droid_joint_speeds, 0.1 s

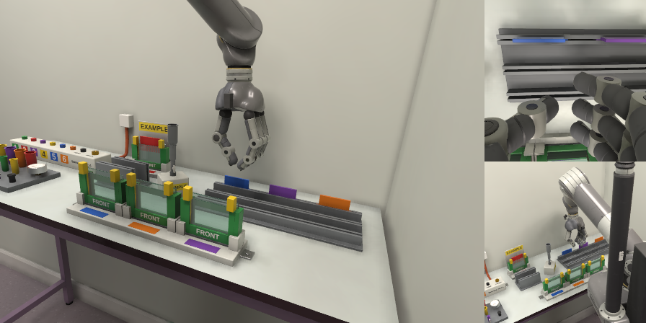R joints -40 48 -43 95 18 60 45, 638 74 136, 1 -8 -100, 24 -97 8, 14, tips 0 -19 176, 30 17 178, 0 17 178, -30 18 178. Torso joints 821. Camera 120 -325 328, 76 58 -30, 62 -78 7

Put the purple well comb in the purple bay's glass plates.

[0.15, 0.47, -0.35, -0.53, 0.24, 0.60, 1.31, 0.91, 0.000, 0.000, 0.000, 0.000, 0.000, 0.000, 0.000, 0.000, 0.000, 0.000, 0.000, 0.000, 0.000]
